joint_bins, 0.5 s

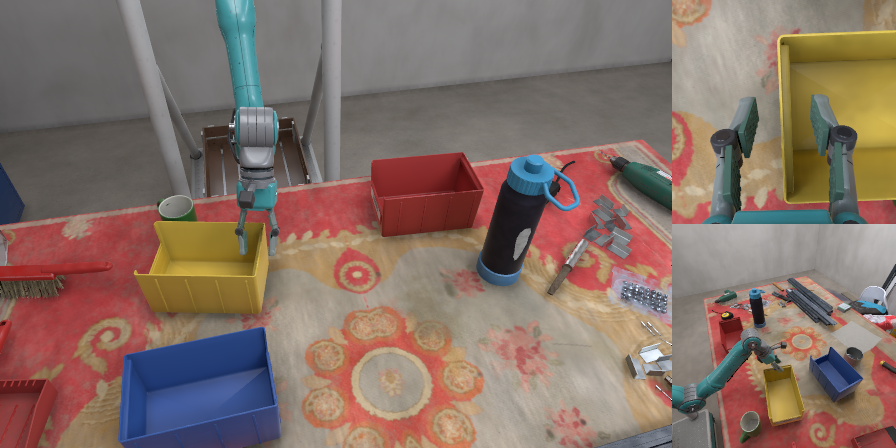R joints 0 29 104 -8 -106 9, 972 -28 138, 44 -13 -89, -23 -97 2, 44. Camera 1668 -20 853, -71 15 -69, 21 98 0

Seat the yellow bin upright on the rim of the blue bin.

128 118 120 128 146 131 118
